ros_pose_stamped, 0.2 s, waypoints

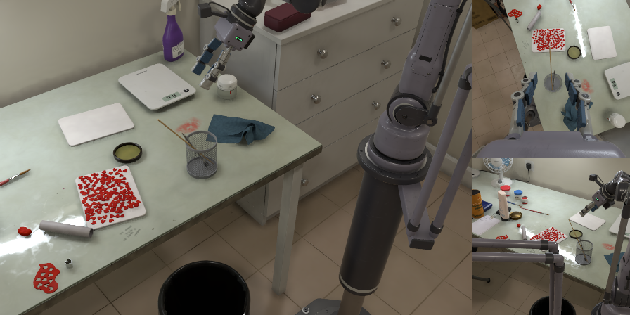R 451 -62 297, 53 25 -81, 43 -90 0, 53. Camera 282 922 917, 7 -75 -66, -99 -11 2
pose: {position: {x: 0.4513, y: -0.0621, z: 0.2967}, orientation: {x: -0.928, y: -0.207, z: -0.300, w: 0.069}}
gripper: {position: 0.0534}

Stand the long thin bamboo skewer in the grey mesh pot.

finished: true
